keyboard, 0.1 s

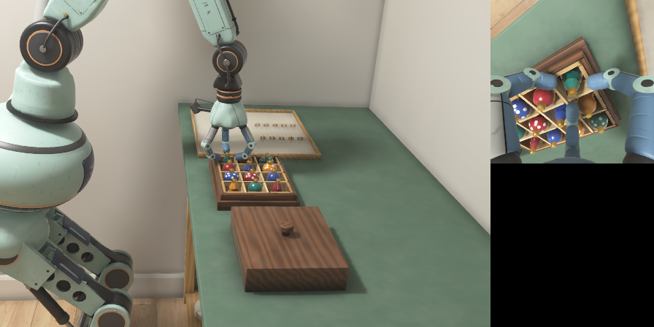R -3 616 1517, 3 100 2, 79 -4 61, 43, tips 0 -30 132, 25 14 133, -25 14 133. Base. Camera 660, 3 38 92, 100 -7 0

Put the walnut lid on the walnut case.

> r10 x1
